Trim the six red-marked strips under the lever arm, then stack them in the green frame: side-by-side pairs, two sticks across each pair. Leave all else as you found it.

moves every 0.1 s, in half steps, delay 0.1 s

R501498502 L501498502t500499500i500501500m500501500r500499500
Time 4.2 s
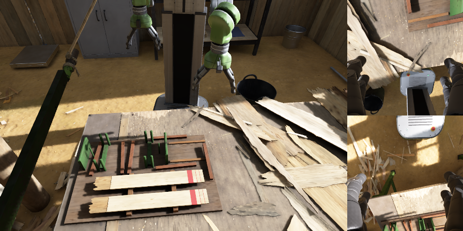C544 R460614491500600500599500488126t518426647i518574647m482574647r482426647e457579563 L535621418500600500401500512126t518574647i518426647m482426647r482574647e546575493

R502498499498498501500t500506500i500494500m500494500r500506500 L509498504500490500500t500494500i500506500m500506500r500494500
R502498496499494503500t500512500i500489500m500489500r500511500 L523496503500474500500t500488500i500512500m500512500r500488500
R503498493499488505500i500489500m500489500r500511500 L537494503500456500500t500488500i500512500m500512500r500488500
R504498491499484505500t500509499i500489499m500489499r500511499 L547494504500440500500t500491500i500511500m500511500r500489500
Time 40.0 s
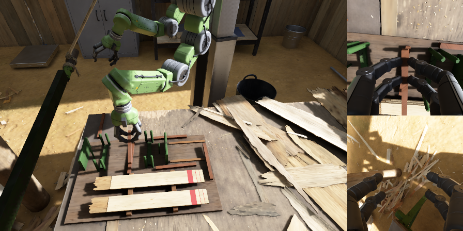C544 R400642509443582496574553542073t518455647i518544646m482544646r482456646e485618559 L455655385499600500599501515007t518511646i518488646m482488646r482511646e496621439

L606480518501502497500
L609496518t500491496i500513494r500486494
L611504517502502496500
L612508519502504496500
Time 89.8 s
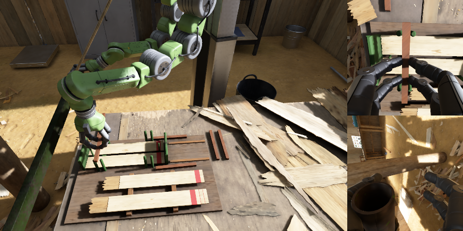C544 R373654474419549469547587517070t518455646i518541646m482541646r482456646e474633547 L427652373501600500600499509007t518512646i518489646m482489646r482512646e478604425

Rr500501501 L496524493
Ri500501500m500501500r500501501 L496544493
L497560495
Ri500501500m500501500 L497566495
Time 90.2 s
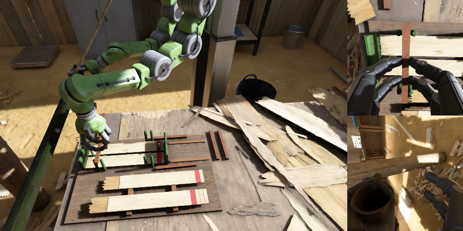C544 R373654474419549469547587517071t518454646i518542647m482542647r482455646e474633547 L427656373501600500600499509007t518512646i518489646m482489646r482512646e478606425

Rt500500501 L497558495
L497546495
L497530495
Rt500503500i500497500m500497500r500505500 L495516496
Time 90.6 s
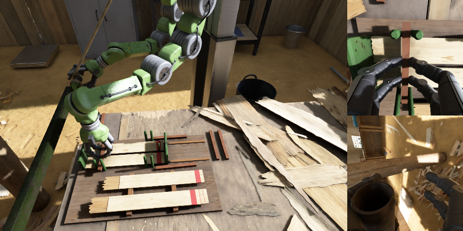C544 R373654474419549469547587517073t518453647i518542647m482542647r482454646e474633547 L427666373501600501600499509007t518512646i518489646m482489646r482512646e478610426

Rt500506500i500494500m500494500r500508500
Rt500507500i500493500m500493500r500509500 Lt500489495i500515493m500513495
Rt500504500i500497500m500497500r500506500
Rt500501500i500501500m500501500r500502500 Lt500495498i500508497m500507498r500493497
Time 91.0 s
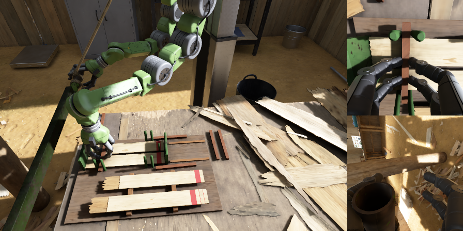C544 R373654474419549469547587517065t518457647i518538647m482538647r482458646e474633547 L427668373501600500600499509007t518512646i518489646m482489646r482512646e478611426

Rt500498500i500504500m500504500r500500501 Lt500501500i500501500m500501500r500500501
Rr500499501 Li500499500m500499500r500501500
Rt500498500i500503500m500503500 Lt500502500i500498500m500499500r500502500
Ri500502500m500502500 Lt500502500i500498500m500498499r500502499
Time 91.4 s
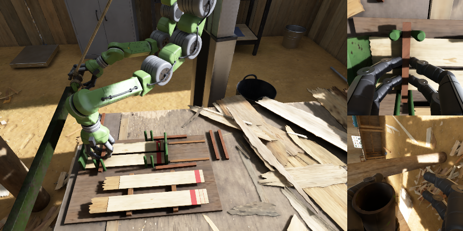C544 R373654474419549469547587517068t518456646i518540647m482540647r482457646e474633547 L427668373501600500600499509009t518513646i518488647m482488647r482513647e478611426

Ri500502500m500502500r500501500 Li500498500
Rr500501500 Lm500498500
Lt500501500i500497500m500498500r500501500
Ri500501500m500501500 L497494495t500501500m500497501r500501501
